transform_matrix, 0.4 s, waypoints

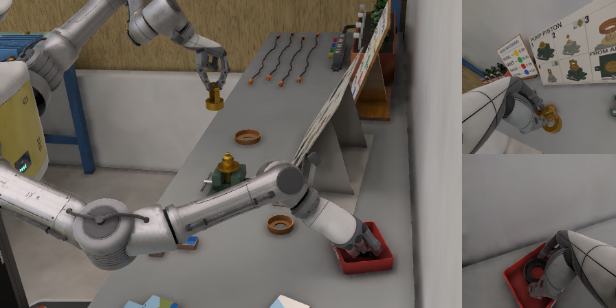R 906 -225 841, 45 39 -81, 64 -77 -1, 35, tips 13 15 134, 17 84 136, 7 48 68, -11 47 60. L 565 233 1027, 0 0 -100, -89 -45 0, 9, tips 17 -39 134, 26 -63 136, 8 -63 135, -11 -47 60. Base. Camera 755 -1181 1557, -10 88 -46, 99 7 -7
right matrix: 0.622 0.643 0.447 0.906 0.513 -0.766 0.388 -0.225 0.592 -0.012 -0.806 0.841; gripper: 0.035; thumb: 0.013 0.015 0.134; index: 0.017 0.084 0.136; middle: 0.007 0.048 0.068; ring: -0.011 0.047 0.060
left matrix: 0.455 -0.891 -0.001 0.565 -0.891 -0.455 -0.003 0.233 0.002 0.002 -1.000 1.027; gripper: 0.009; thumb: 0.017 -0.039 0.134; index: 0.026 -0.063 0.136; middle: 0.008 -0.063 0.135; ring: -0.011 -0.047 0.060
base: 0.000 0.000 0.000

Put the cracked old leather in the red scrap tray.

right matrix: 0.622 0.643 0.447 0.906 0.513 -0.766 0.388 -0.226 0.592 -0.012 -0.806 0.841; gripper: 0.041; thumb: 0.012 0.010 0.134; index: 0.017 0.090 0.136; middle: 0.007 0.048 0.069; ring: -0.011 0.046 0.061
left matrix: 0.455 -0.891 -0.001 0.565 -0.891 -0.455 -0.003 0.233 0.002 0.002 -1.000 1.028; gripper: 0.000; thumb: 0.016 -0.061 0.126; index: 0.024 -0.053 0.132; middle: 0.007 -0.053 0.131
